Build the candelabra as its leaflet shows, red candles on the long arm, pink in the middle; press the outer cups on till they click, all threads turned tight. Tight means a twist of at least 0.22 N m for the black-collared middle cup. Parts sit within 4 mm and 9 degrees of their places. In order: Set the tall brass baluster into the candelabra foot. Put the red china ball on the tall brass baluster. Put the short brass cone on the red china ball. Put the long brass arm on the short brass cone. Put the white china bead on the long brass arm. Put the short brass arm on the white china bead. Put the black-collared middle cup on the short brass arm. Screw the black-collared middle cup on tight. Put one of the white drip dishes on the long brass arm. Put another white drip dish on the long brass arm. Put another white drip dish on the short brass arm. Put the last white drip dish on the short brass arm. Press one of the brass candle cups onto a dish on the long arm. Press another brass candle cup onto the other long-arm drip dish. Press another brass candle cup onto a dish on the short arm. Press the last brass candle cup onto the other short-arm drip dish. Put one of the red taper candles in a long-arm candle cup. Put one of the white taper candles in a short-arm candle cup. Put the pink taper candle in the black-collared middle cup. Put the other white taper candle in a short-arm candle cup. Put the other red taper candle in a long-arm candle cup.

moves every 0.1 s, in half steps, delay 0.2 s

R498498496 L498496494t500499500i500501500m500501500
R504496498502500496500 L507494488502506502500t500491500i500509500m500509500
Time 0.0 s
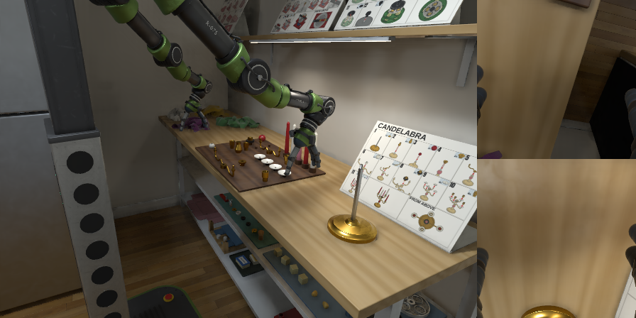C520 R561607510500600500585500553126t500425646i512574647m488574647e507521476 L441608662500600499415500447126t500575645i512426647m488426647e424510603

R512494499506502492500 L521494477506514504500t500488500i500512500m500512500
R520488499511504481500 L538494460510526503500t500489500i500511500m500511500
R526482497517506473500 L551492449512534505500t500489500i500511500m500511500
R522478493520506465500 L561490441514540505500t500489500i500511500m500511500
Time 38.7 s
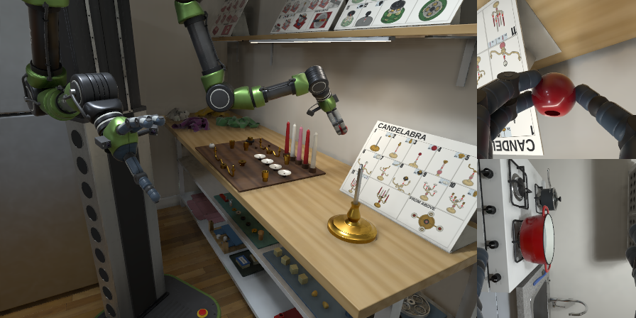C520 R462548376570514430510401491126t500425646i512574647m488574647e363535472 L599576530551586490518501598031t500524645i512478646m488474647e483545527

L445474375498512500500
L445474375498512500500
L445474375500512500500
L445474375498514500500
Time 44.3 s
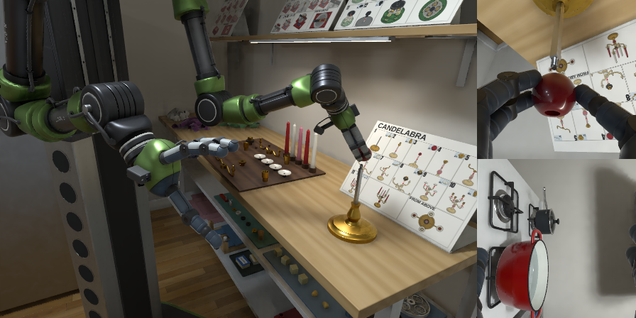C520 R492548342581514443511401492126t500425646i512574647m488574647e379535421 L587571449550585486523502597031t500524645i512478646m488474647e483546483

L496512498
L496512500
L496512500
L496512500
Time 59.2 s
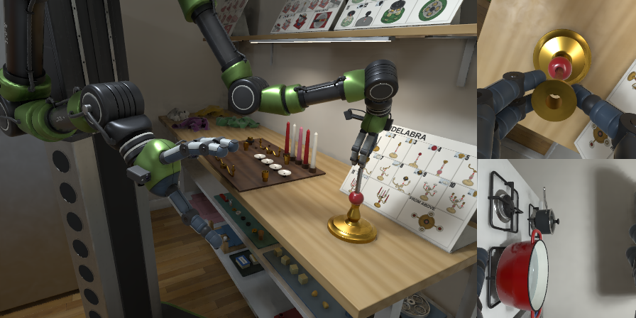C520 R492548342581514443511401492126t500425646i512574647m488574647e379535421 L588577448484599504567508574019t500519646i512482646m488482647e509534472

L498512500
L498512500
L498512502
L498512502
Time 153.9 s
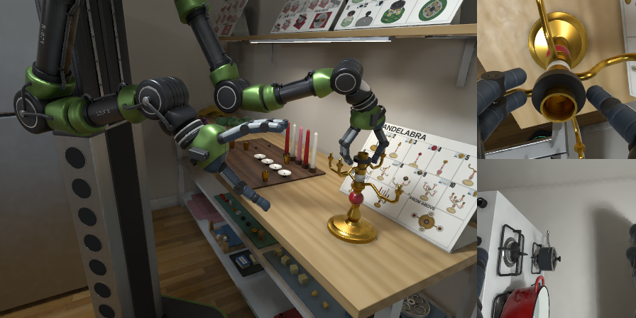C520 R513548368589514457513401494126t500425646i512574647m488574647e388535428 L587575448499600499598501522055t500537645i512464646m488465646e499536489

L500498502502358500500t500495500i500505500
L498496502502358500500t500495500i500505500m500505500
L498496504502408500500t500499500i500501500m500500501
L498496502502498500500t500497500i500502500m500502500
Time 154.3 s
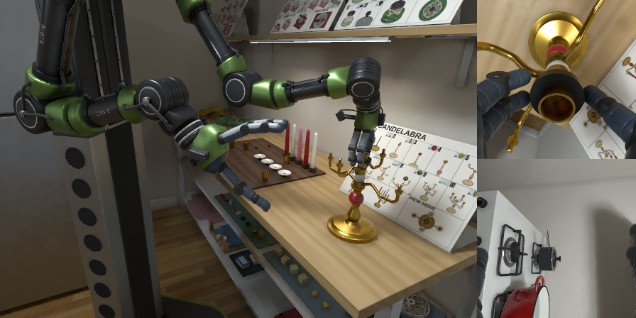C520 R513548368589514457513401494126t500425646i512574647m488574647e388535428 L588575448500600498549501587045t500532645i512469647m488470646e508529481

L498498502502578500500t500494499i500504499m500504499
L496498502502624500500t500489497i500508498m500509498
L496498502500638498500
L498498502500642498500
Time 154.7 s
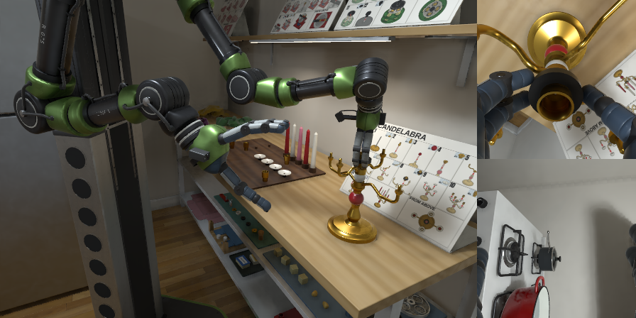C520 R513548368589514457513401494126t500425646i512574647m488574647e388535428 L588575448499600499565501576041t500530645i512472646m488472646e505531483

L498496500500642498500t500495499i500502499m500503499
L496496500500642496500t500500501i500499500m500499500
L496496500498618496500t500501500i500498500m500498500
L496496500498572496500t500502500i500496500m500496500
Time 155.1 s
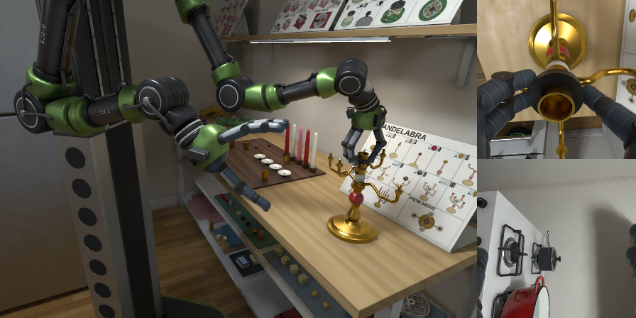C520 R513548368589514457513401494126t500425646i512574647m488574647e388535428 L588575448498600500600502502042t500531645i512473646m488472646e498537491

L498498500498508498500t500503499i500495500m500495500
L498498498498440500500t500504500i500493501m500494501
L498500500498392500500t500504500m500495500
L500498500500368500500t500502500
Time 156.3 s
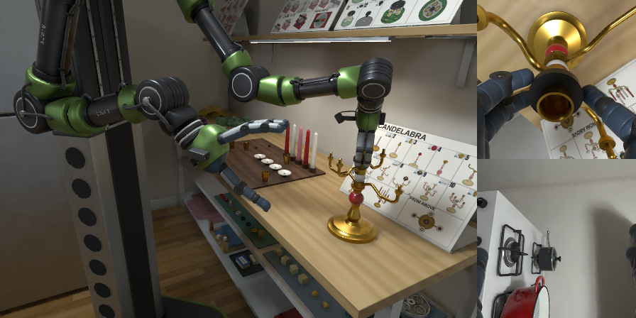C520 R513548368589514457513401494126t500425646i512574647m488574647e388535428 L588575447500600499537501593043t500531645i512471647m488471646e509527480

L496498502500638498500i500507499
L496496502500642498500t500490498i500507499m500507499
L496496502500642498500t500495499i500503499m500503499
L496498502500642496500t500499500i500499500m500499500
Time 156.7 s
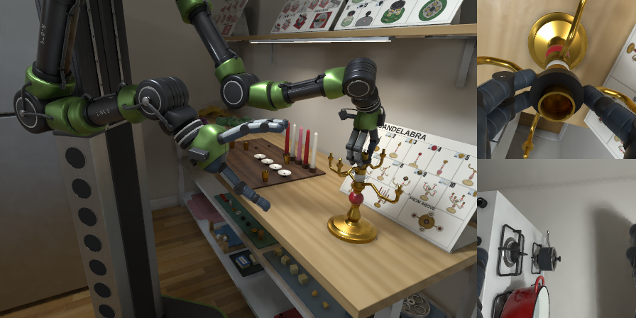C520 R513548368589514457513401494126t500425646i512574647m488574647e388535428 L588575448499600499590501543040t500530645i512474646m488473646e501535487

L498496502498618496500t500501500i500497500m500497500
L498496502498574496500t500502500i500496500m500496500
L498498500498508498500t500503500i500495500m500495500
L498500500498440500500t500505500i500493500m500494500
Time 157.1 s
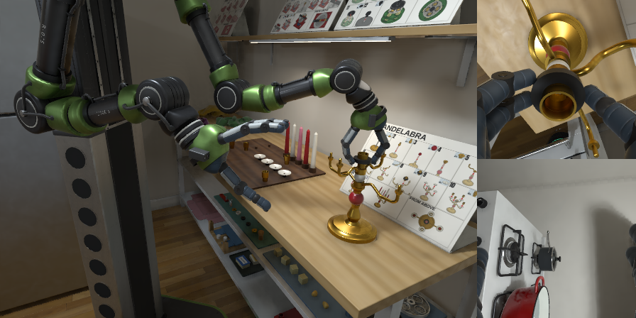C520 R513548368589514457513401494126t500425646i512574647m488574647e388535428 L588575448500600500597500475044t500533645i512472646m488471646e497538493

L498500498498392500500t500505500i500494500m500495500
L500498500500368500500t500503500
L500498500500360500500t500495500i500505500m500505500
L500496502502358500500t500495500i500505500m500505500
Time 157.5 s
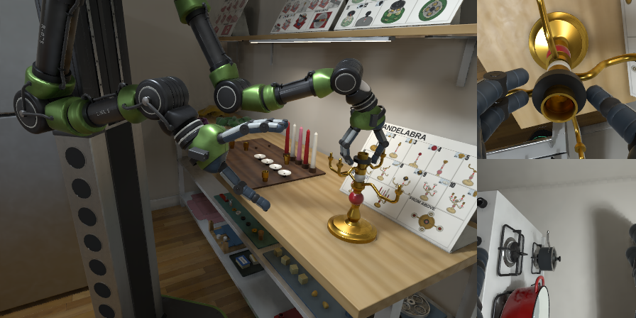C520 R513548368589514457513401494126t500425646i512574647m488574647e388535427 L587575448499600499598501522055t500538645i512465646m488466646e499536489

L500498502502358500500t500495500
L500496502502358500500t500495500i500505500m500504500
L500496504502408500500t500495500
L498496502502498500500t500498500i500502500m500501500
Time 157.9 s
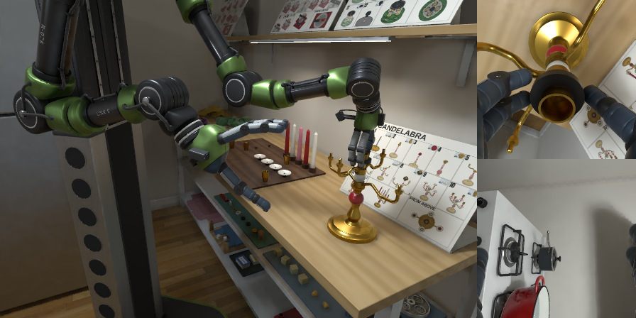C520 R513548368589514457513401494126t500425646i512574647m488574647e388535428 L588575447500600498549502587045t500532645i512470646m488470646e508529481

L498498502502578500500t500495499i500503499m500504499
L496498502502624500500t500492498i500506499m500507499
L496498502502638498500
L498498502500642498500t500490498i500507499m500508499
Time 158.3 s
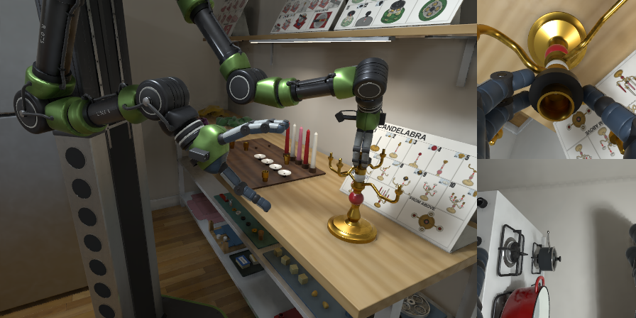C520 R513548368589514457513401494126t500425646i512574647m488574647e388535428 L588575448499600499565501576041t500531645i512472646m488472646e505531483

L498498502500642498500t500489498
L496498500498642496500
L498496500498616496500t500490498i500505499m500506499
L498496500498572496500i500504499m500505499
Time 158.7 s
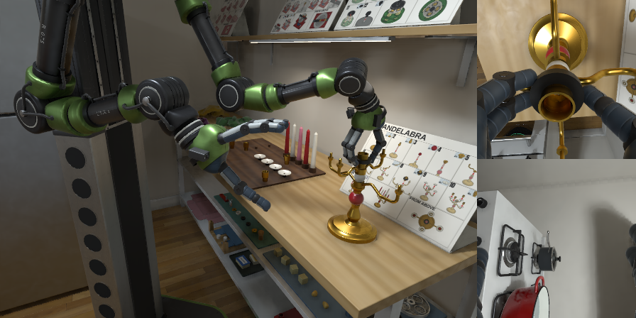C520 R513548368589514457513401494126t500425646i512574647m488574647e388535428 L588575448499600500600501502040t500531645i512474646m488473646e498537491

Lt500491498
L496496500498510498500
Li500503499m500504499
hold
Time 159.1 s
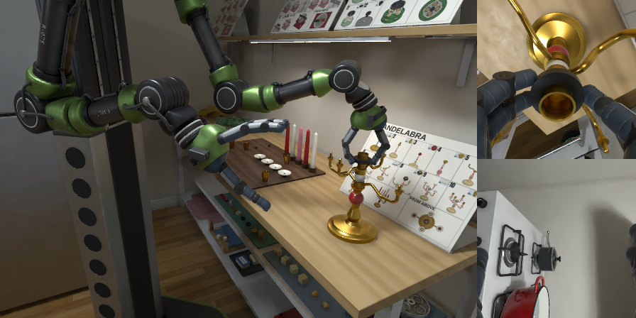C520 R513548368589514457513401494126t500425646i512574647m488574647e388535428 L588575448500600500596500471040t500531646i512474646m488473646e497538493

Lt500492498
hold
Lt500493498m500504499
Lt500498500i500501500m500501500
L496498500500500500500t500501500i500499500m500499500
Lt500502500i500497500m500497500
Lt500503500i500496500m500496500
Lt500504500i500495500m500495500
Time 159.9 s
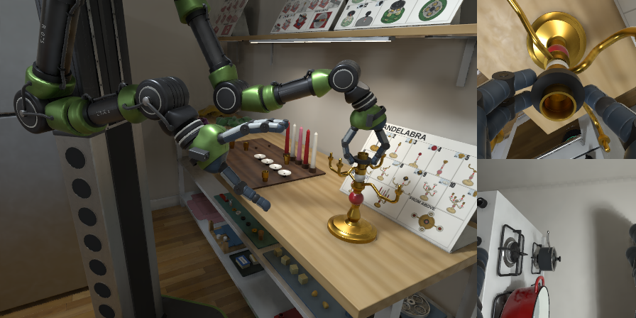C520 R513548368589514457513401494126t500425646i512574647m488574647e388535428 L588575448500600499596500471044t500533646i512473646m488472647e497539494

Lt500505500i500493500m500494500
Lm500495500
Lt500501500
hold
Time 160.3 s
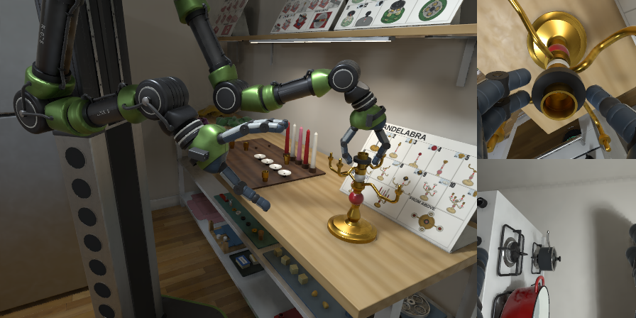C520 R513548368589514457513401494126t500425646i512574647m488574647e388535428 L588575448500600499596500471055t500538646i512466646m488466647e497538494

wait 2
L498498502500492500500
L498498502500454500500
L498500500500410502500
L498498500500378502500
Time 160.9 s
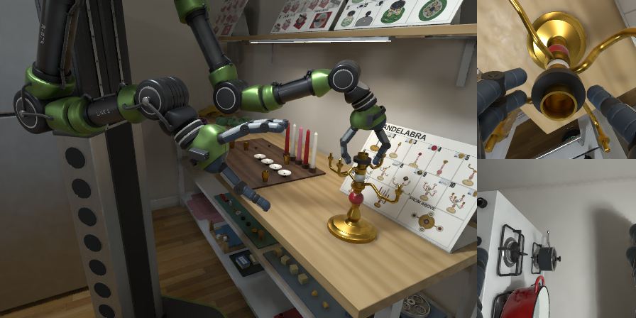C520 R513548368589514457513401494126t500425646i512574647m488574647e388535428 L588575448500600499598500478056t500538646i512465646m488465646e497538493

L500498500500364500500t500496500i500504500m500504500
L500498500502360500500t500495500i500505500m500505500
L500498502502358500500t500495500
L500496502502358500500t500495500i500505500m500505500
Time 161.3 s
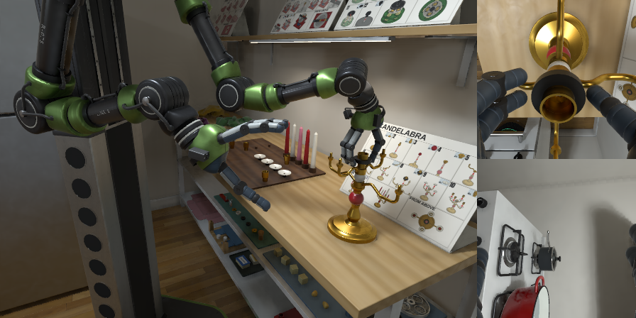C520 R513548368589514457513401494126t500425646i512574647m488574647e388535428 L587575448499600498586502550051t500535646i512467646m488467647e501534487

L500496504502372500500t500495500i500504500m500505500
L498496502502450500500t500496499i500502500m500502500
L498498502502540500500t500493498i500504499m500504499
L496498502502608500500t500490497i500507498m500507498
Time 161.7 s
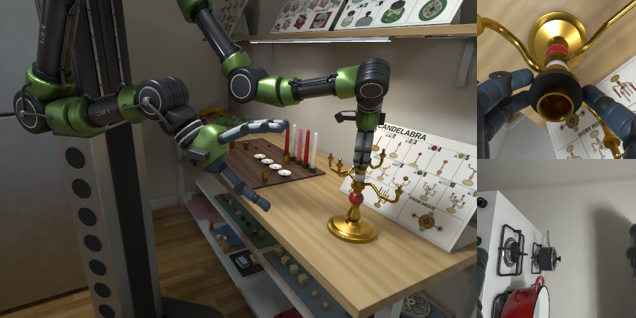C520 R513548368589514457513401494126t500425646i512574647m488574647e388535428 L588575448500600499534501594043t500531646i512471646m488471647e510527480

L496498502500634498500m500507498
L496496502500640498500t500490498i500507499m500507499
L496496500500642498500
L496496500500642496500
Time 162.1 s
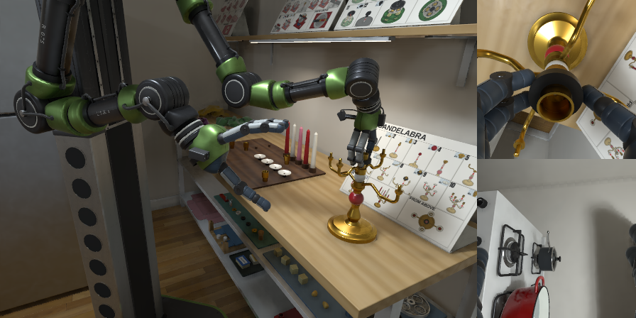C520 R513548368589514457513401494126t500425646i512574647m488574647e388535428 L588575448499600499585501552041t500530645i512472646m488472646e502534486

L496496500500634496500
L496496502498596496500
L496496500498552496500
L496496500
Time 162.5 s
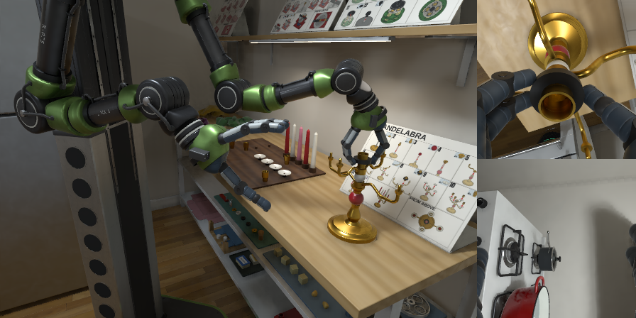C520 R513548368589514457513401494126t500425646i512574647m488574647e388535428 L588575448499600500598501479041t500531645i512473646m488473646e497538493

hold
hold
hold
Lt500495499i500502500m500502500
Lt500501500i500501500m500501500
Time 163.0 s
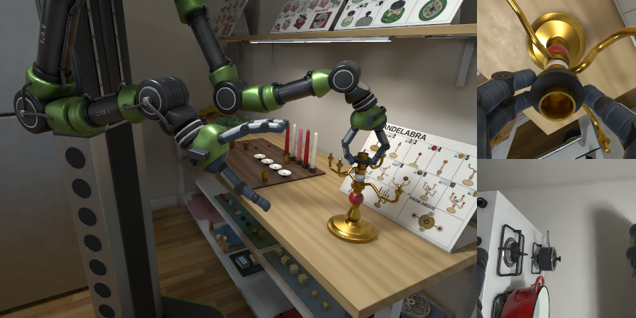C520 R513548368589514457513401494126t500425646i512574647m488574647e388535428 L588575448500600500596500471041t500531646i512473646m488473647e497539494

Lt500502500i500499500m500499500
Lt500502500i500497500m500497500
Lt500503500i500495500m500495500
Lt500505500i500493500m500492500
Lt500505500i500494500
Lt500502500
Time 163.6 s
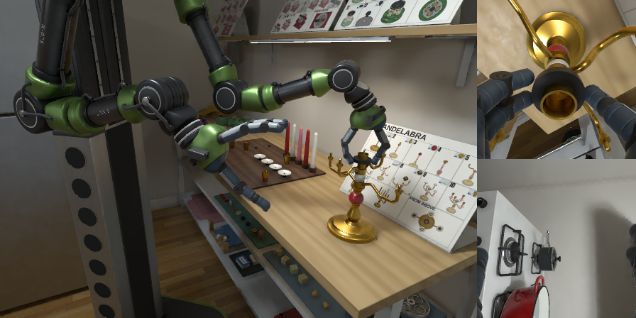C520 R513548368589514457513401494126t500425646i512574647m488574647e388535428 L588575448500600499596499471048t500535646i512470646m488470647e497539494

hold
Lt500499500
Li500499500
hold
L498498502500476500500
L498500502500432502500
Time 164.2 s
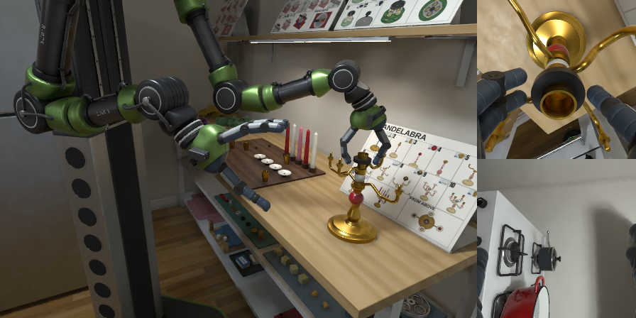C520 R513548368589514457513401494126t500425646i512574647m488574647e388535428 L588575448500600499596499471056t500538646i512465646m488465647e497539494

L498500502500392502500
L498498500500368500500
L500498500500360500500t500495500i500505500m500505500
L500496500502358500500
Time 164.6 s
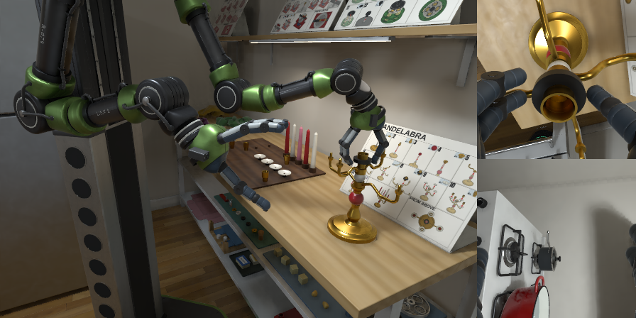C520 R513548368589514457513401494126t500425646i512574647m488574647e388535428 L587575448499600499598501521056t500537646i512464646m488465647e499537490

L500496502502358500500t500495500m500505500
L500496502502358500500t500495500i500505500m500505500
L500498504502408500500t500498500i500501500m500501500
L498498502502498500500t500495499i500503500m500503500
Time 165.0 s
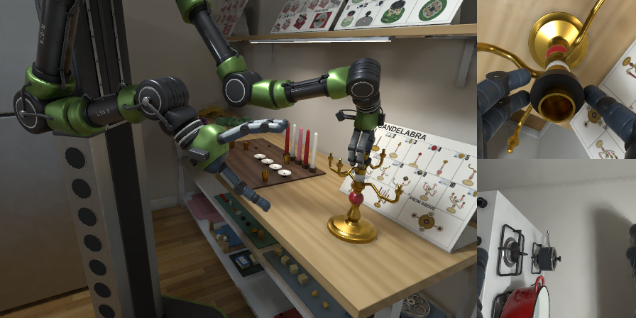C520 R513548368589514457513401494126t500425646i512574647m488574647e388535428 L588575448500600498550501587046t500532646i512469646m488470647e507529482

L496498502502578500500t500492498i500505499m500505499
L496498502502624500500t500490497i500507498m500507498
L496496502500638498500i500506499
L496496502500642498500t500490497i500506499m500508498
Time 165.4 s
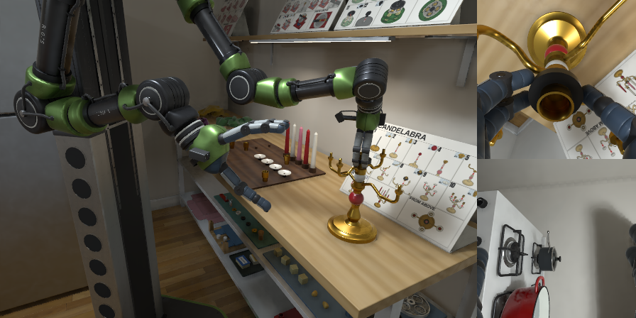C520 R513548368589514457513401494126t500425646i512574647m488574647e388535428 L588575448500600499566501575040t500530645i512472646m488472646e505531483

L496496502500642498500m500507499
L496496500500642496500t500489498
L496496500498618496500t500489498i500504499
L498494500498574496500
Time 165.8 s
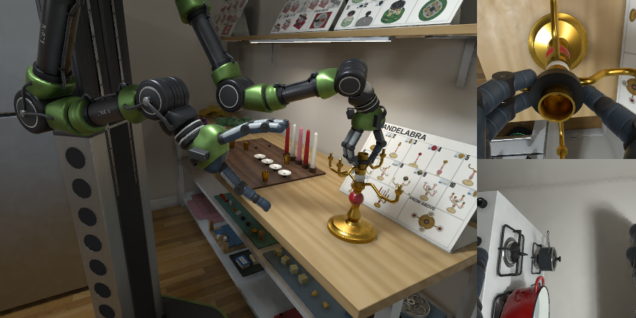C520 R513548368589514457513401494126t500425646i512574647m488574647e388535428 L588575448498600500600502502040t500530645i512474646m488473646e498537491

hold
hold
L496496500
hold
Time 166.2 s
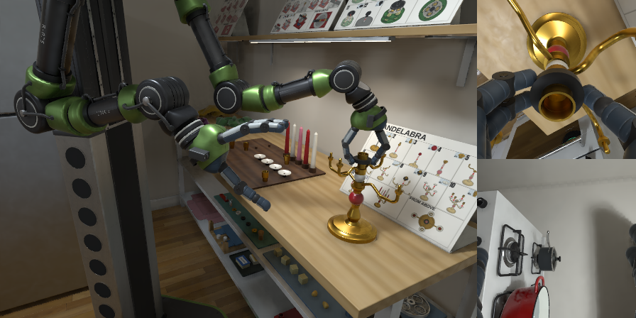C520 R513548368589514457513401494126t500425646i512574647m488574647e388535428 L588575448500600500596500471040t500530645i512474646m488473646e497538493

hold
Lt500495499i500502500m500503499
Lt500499500i500500501m500500501
Lt500501500i500498500m500498500
Lt500502500i500497500m500497500
Lt500503500i500496500m500496500
Lt500506500i500493500m500493500
Lt500506500i500494500
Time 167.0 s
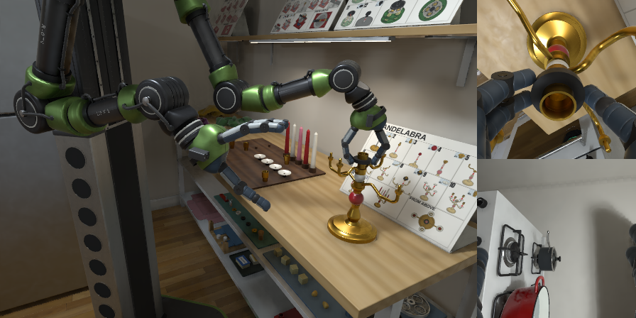C520 R513548368589514457513401494126t500425646i512574647m488574647e388535428 L588575448500600500596500470045t500533646i512472646m488471647e497538494

Lt500503500i500495500
hold
Lt500499500
Lm500499500
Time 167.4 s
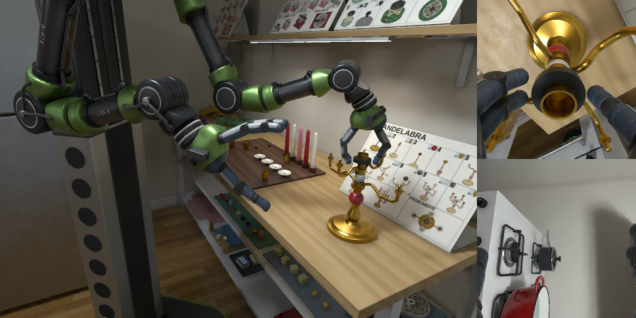C520 R513548368589514457513401494126t500425646i512574647m488574647e388535428 L588575448500600500596500470056t500538646i512465646m488465647e497538494

hold
L498498502500480500500
L498498502500444500500
L498498502500412500500
L498498500500394500500
L500500500500388500500
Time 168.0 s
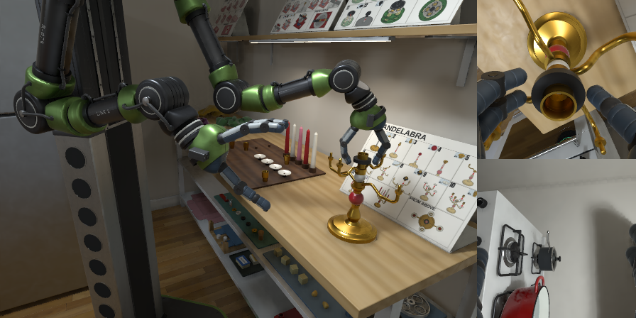C520 R513548368589514457513401494126t500425646i512574647m488574647e388535428 L588575448500600499599500488056t500537646i512465646m488464647e497538492

L500498500500388500500
L500498502500388500500t500495500i500505500m500505500
L498498500502388500500
L498498502502386500500t500495500m500505500
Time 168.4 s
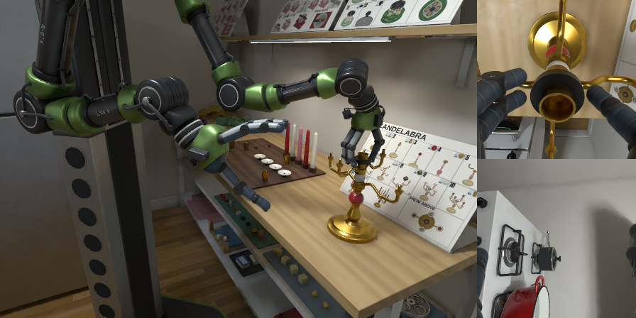C520 R513548368589514457513401494126t500425646i512574647m488574647e388535428 L588575448500600499586501551056t500537646i512465646m488464647e502534486

L498498502502386500500t500495500i500505500m500505500
L500496502500432500500t500498500i500501500m500501500
L500496502500512500500t500495499i500504500m500504500
L498498502500586500500t500492498i500505499m500507499
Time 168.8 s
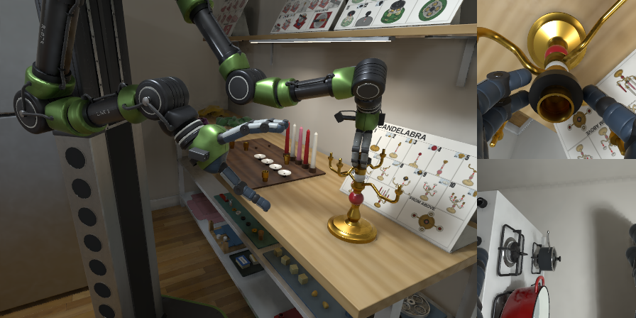C520 R513548368589514457513401494126t500425646i512574647m488574647e388535428 L587575448500600499536501593044t500531646i512470646m488470647e510527480

L496498502500626500500t500490497i500507498m500508498
L496498502500638498500
L496498502500642498500t500490498i500506499m500508498
L496496500500642496500t500489498
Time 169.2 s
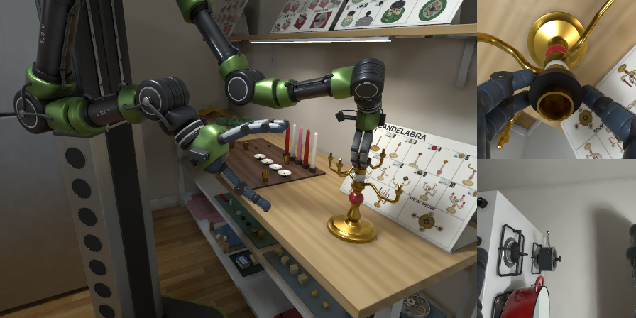C520 R513548368589514457513401494126t500425646i512574647m488574647e388535428 L588575448499600499573502568040t500530645i512473646m488472647e503533485

L496496500500642496500
L496496500500618496500t500489498m500506499
L498496500498574496500
hold
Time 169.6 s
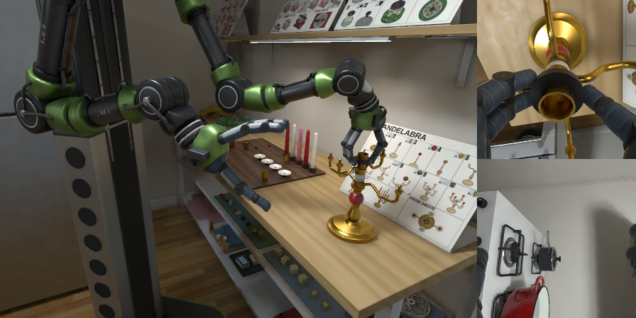C520 R513548368589514457513401494126t500425646i512574647m488574647e388535428 L588575448499600500600501493040t500531645i512474646m488473646e497538492

hold
hold
Lt500490498i500503500
Lt500491498m500505499
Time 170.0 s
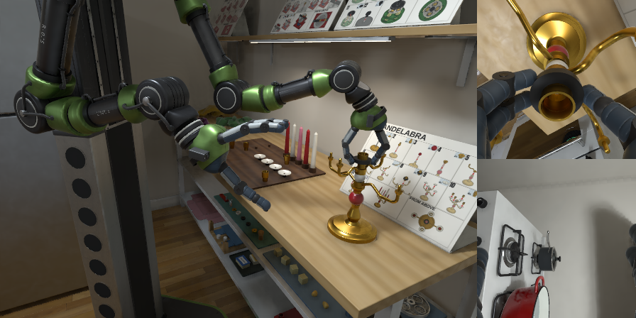C520 R513548368589514457513401494126t500425646i512574647m488574647e388535428 L588575448500600500596500471040t500530645i512474646m488472647e497538494

hold
Lt500493498i500503499m500504499
Lt500498500i500501500m500501500
Lt500501500i500499500m500499500
L496498500t500502500i500498500m500498500
L496498500t500503500i500496500m500496500
Lt500504500i500495500m500495500
Lt500506500i500493500m500494500
Lt500504500i500494500
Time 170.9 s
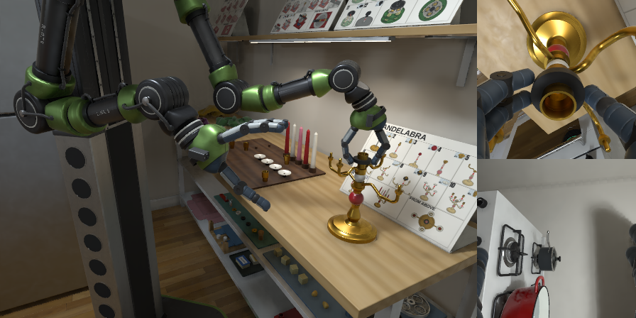C520 R513548368589514457513401494126t500425646i512574647m488574647e388535428 L588575448500600499596500471048t500534646i512470646m488469647e497538494

Lt500501500
hold
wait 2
L498498502500492500500
L498500502500454500500
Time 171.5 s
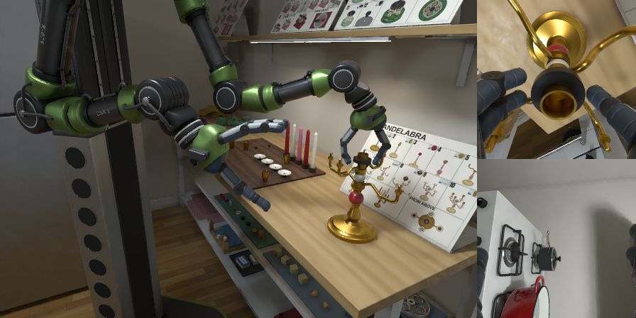C520 R513548368589514457513401494126t500425646i512574647m488574647e388535428 L588575448500600499596500471055t500537646i512465646m488465647e497538494

L498500502500410502500
L498498500500376500500
L500498500500364500500t500496500i500504500m500504500
L500498500502360500500t500495500i500505500m500505500
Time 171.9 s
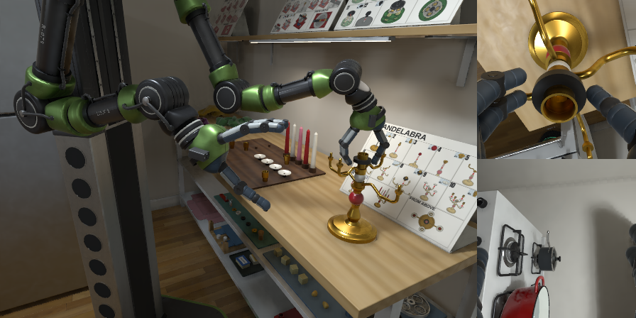C520 R513548368589514457513401494126t500425646i512574647m488574647e388535428 L587575448499600499599501512055t500537646i512464646m488465647e498537490

L500498502502358500500t500495500m500505500
L500496502502358500500t500495500i500505500m500505500
L498496502502372500500t500498500i500501500m500501500
L498496502502450502500t500496499i500503500m500503500
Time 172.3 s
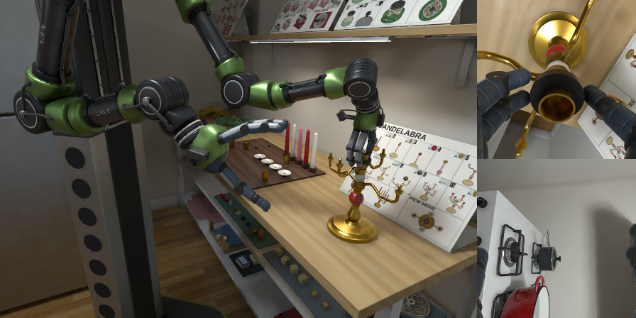C520 R513548368589514457513401494126t500425646i512574647m488574647e388535428 L588575448500600498558501581046t500532646i512469647m488469647e506530483

L498498502502540500500t500492498i500505499m500505499
L496498502502608500500t500489497i500507498m500508498
L496496502500634498500
L496496502500640498500t500490498i500506499m500508499
